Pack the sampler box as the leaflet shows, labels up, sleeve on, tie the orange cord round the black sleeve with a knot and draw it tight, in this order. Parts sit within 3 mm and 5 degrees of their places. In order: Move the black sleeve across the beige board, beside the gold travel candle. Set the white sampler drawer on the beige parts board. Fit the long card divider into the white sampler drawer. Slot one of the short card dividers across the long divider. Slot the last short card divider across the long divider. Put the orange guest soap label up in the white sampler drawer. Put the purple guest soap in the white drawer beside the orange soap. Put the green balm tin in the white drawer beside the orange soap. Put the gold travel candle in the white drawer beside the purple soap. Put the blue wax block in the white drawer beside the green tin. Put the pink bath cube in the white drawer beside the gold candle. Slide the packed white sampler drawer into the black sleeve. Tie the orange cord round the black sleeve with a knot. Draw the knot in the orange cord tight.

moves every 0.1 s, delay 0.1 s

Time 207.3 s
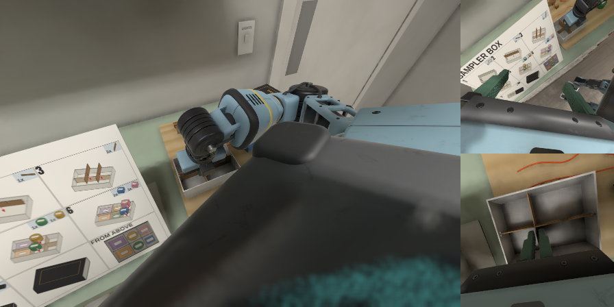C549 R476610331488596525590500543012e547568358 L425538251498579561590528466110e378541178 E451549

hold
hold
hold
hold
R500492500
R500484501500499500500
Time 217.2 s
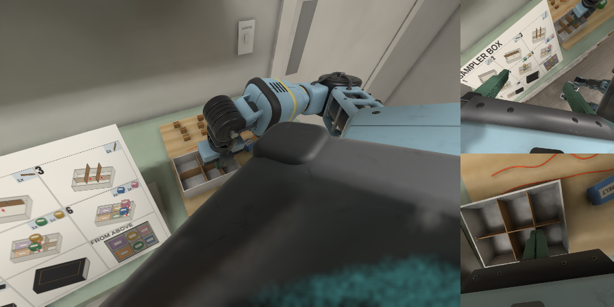C549 R488610337490598519590500544001e564561357 L425538251498579561590528466110e378541178 E451549

hold
hold
hold
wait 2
R500494500
R500487501
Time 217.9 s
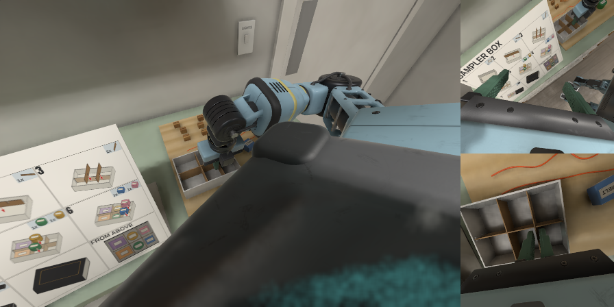C549 R488609337490598519590500544012e564561357 L425538251498579561590528466110e378541178 E451549

R500480506498498499500
R501478513496495496540
R501485526493490491540
R500495537490485488540
R500500544488482486535
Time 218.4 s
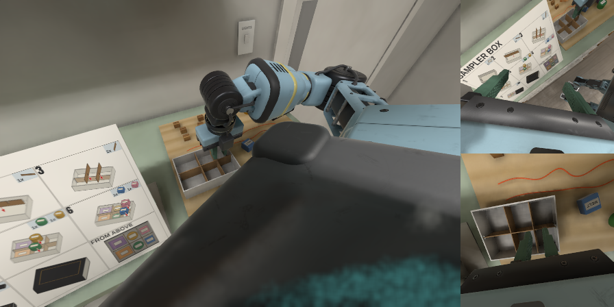C549 R489601345498599511584496553036e563557358 L425538251498579561590528466110e378541178 E451549

R501502546487481485500
R502502547487480484500e473495505
R502502546487481484500e468487506
R501501547488481485500e464483505
R501502546489481485500e459481503
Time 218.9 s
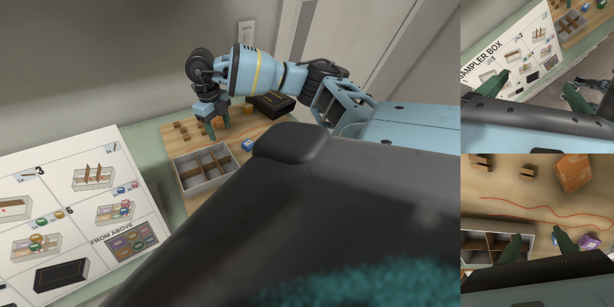C549 R489602370526596489559493581064e548553361 L425538251498579561590528466110e378541178 E451549

R502501544490482486500e457480500
R502501541491484487500e453483497
R501500535492487489500e456487493
R501499527495489492500e462492494
R501499517498493495500e476496495
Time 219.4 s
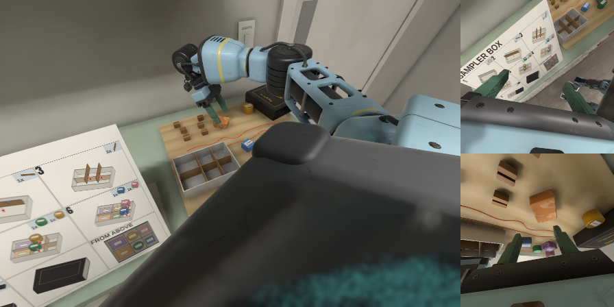C549 R490602391551584482533501595064e525545359 L425538251498579561590528466110e379541178 E451549

R501500508e488498498
R500501502501499499500
hold
R500500500
R500503501
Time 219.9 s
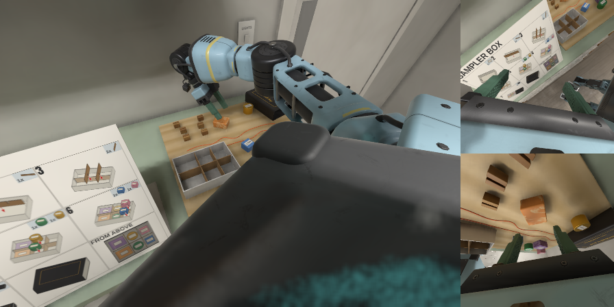C549 R490602394555582483528501596064e522545358 L425538251498579561590528466110e378541178 E451549

R500508501
R500515501500499500500e495503499
R500520502500499499500e493504497
R500519501
R500514500
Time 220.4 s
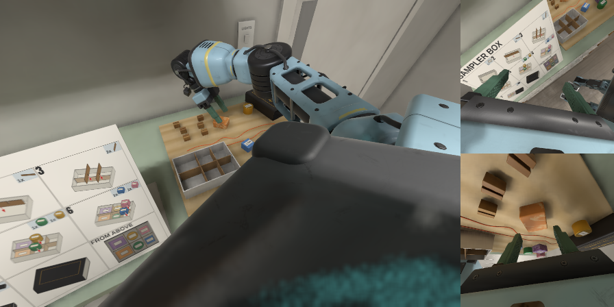C549 R491609395555582484527500596064e519547358 L425538251498579561590528466110e378541178 E451549

R500506501
hold
R500501500
R499500499500500500478
hold
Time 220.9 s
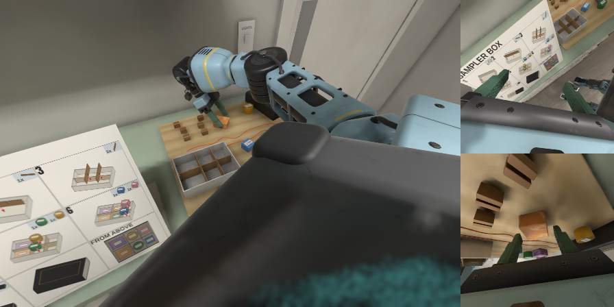C549 R491611395555582484527500596064e519548357 L425538251498579561590528466110e378541178 E451549

R500500500
hold
hold
R500500500500500500495
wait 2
R500495500500500502500
R501490501500499506500
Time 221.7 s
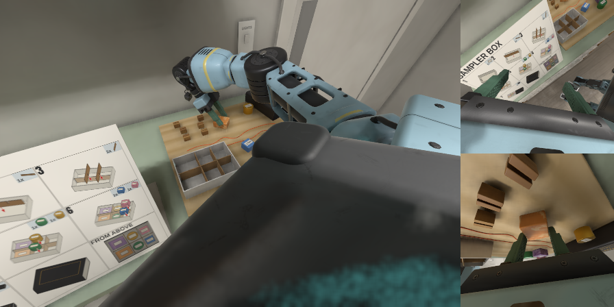C549 R491611395555582484527500596045e520548358 L425538251498579561590528466110e378541178 E451549

R502488502501497516500
R503489501502494526500
R503490501502493535500
R503492500501492540500
R501494501502491542500
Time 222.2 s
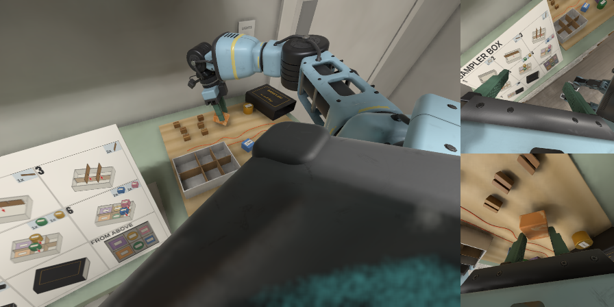C549 R491606396517598490517507598045e552543361 L425538251498579561590528466110e378541178 E451549

R500496501502491542500
R499501501502491543500
R498506501502491542500
R499508501502492538500
R500507502502494533500
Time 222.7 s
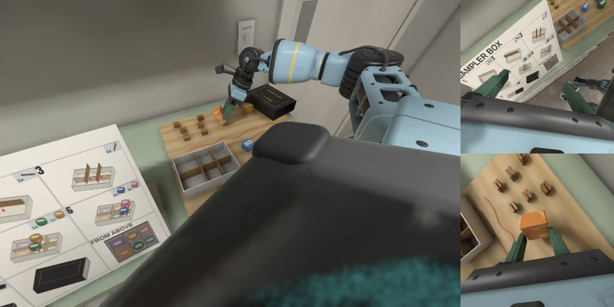C549 R491607396445583490493507599045e581548353 L425538251498579561590528466110e378541178 E451549

R501507503502495527500
R501509503502497519500
R501511501501499511500
R500510500
R500506500500500501510
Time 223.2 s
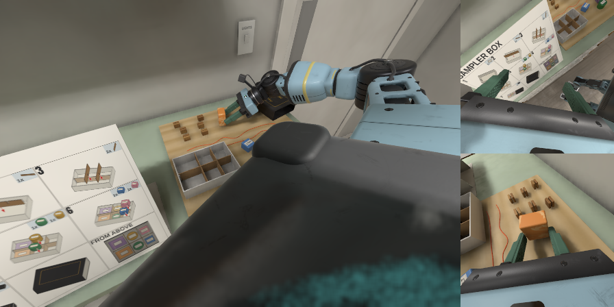C549 R491611396419558487485501599045e584552351 L425538251498579561590528466110e378541178 E451549

R500503500500500500506
hold
hold
hold
hold
R499499499501499493507
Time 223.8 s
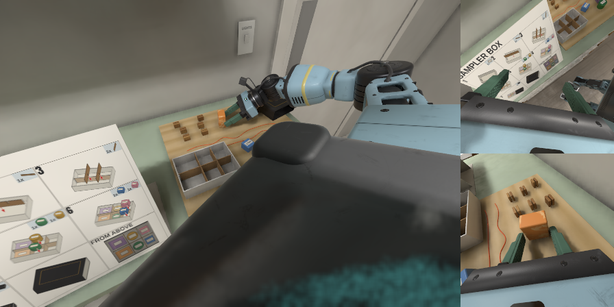C549 R491612396419557487485500599051e584552351 L425538251498579561590528466110e378541178 E451549

R497498499502499485500
R495497499503500478500
R495498498504500473500
R495497499505500469500
R495498500506500463500e460489516
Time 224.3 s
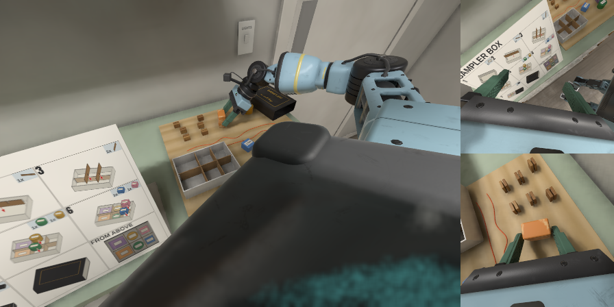C549 R489611395450586491484501599058e577549355 L425538251498579561590528466110e378541178 E451549

R495498500507500458500
R494499500507500456500
R494502499507500456500
R495502499507500457500e416491504
R495502499506500460500e419495495
